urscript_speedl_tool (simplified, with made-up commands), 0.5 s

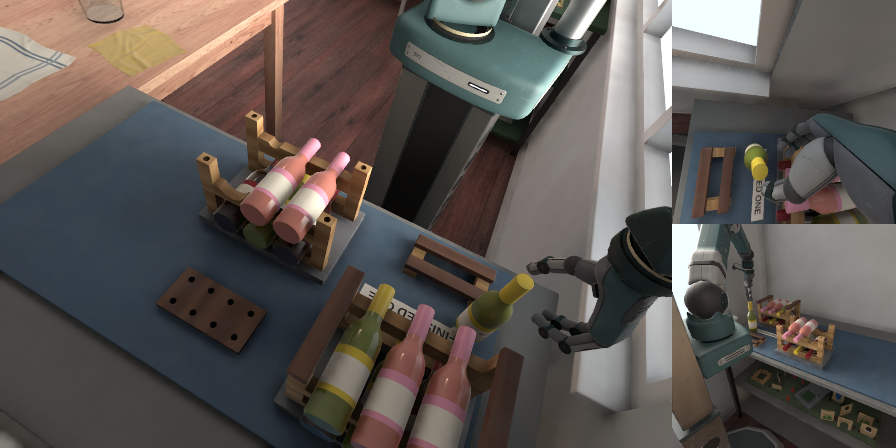R 312 393 201, -23 80 55, 31 59 -74, 48, tips 15 15 124, 23 78 125, 6 78 125. Base. Camera 1427, 11 81 58, 99 -13 0

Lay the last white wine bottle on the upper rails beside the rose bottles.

speedl(in_tool([0.016, 0.023, 0.083, 0.01, -0.09, -0.12]), a=5)
rq_move(127)
set_thumb([0.000, 0.000, 0.000])
set_index([0.000, 0.000, 0.000])
set_middle([0.000, 0.000, 0.000])
set_base([0.000, 0.000, 0.000])
